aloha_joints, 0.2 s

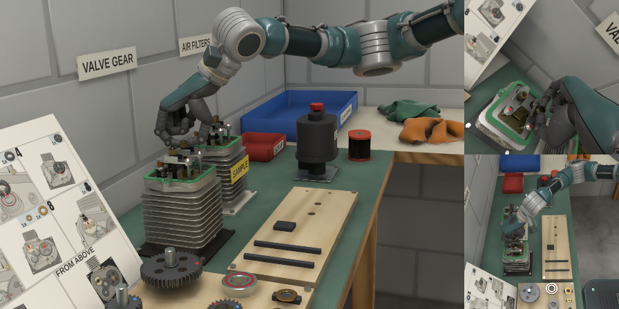R joints 65 35 -67 98 43 -76 50, 616 -56 994, 0 0 -100, 99 15 0, 2, tips 16 35 107, 20 58 109, 7 45 71, -10 41 64, -21 40 58. Torso joints 755. Base. Camera 176 746 1240, 38 -88 -28, -92 -39 -5
[1.133, 0.603, -1.169, 1.713, 0.746, -1.320, 0.869, 0.02, 0.016, 0.035, 0.107, 0.020, 0.058, 0.109, 0.007, 0.045, 0.071, -0.010, 0.041, 0.064, -0.021, 0.040, 0.058, 0.755, 0.000, 0.000, 0.000]

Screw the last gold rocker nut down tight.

[1.133, 0.603, -1.169, 1.715, 0.745, -1.320, 0.871, 0.00, 0.019, 0.036, 0.105, 0.019, 0.056, 0.107, 0.007, 0.045, 0.070, -0.010, 0.041, 0.064, -0.022, 0.040, 0.058, 0.755, 0.000, 0.000, 0.000]
